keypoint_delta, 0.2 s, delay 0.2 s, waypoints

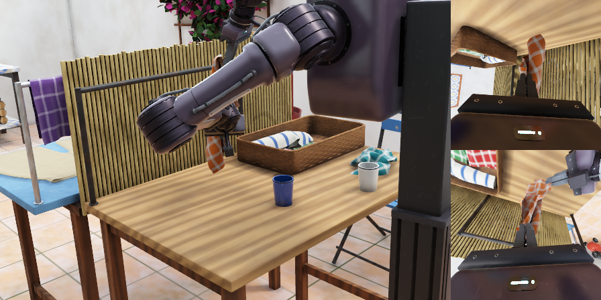R -2 196 1521, -30 90 32, -47 16 -87, 2. L -26 404 1462, -4 51 86, -100 -2 -4, 2. Camera 583, -2 29 96, 100 5 0

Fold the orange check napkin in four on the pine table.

R500500500506501504501502496 L487495493521503499512503496
